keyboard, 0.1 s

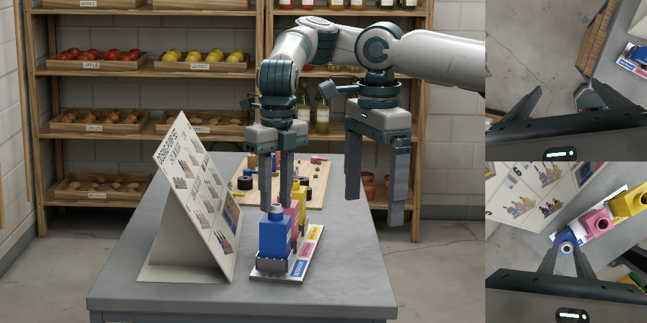R 69 530 1560, 0 100 0, 82 0 58, 38. L 214 426 1249, 0 100 0, -36 0 93, 128. Base. Camera 679, 0 27 96, 100 0 0

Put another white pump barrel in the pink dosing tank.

R> r3
